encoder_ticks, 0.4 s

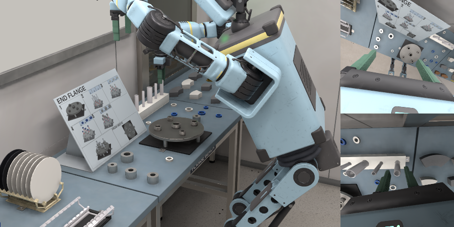R joints 117 61 -97 86 -89 82 -156, 541 -429 122, 1 1 -100, 0 -100 -1, 38. L joints 150 21 -86 68 -66 115 -127, 520 141 481, 0 0 -100, 0 -100 0, 110. Torso joints 401. Base. Camera -121 1867 908, 24 -90 -37, -97 -26 -1
3376,2746,949,3025,1031,2986,278,38,3750,2288,1074,2819,1294,3358,605,110,401,0,0,2048

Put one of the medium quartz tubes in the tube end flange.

3353,2742,946,3020,1022,2960,278,38,3750,2288,1074,2819,1294,3358,605,110,401,0,0,2048
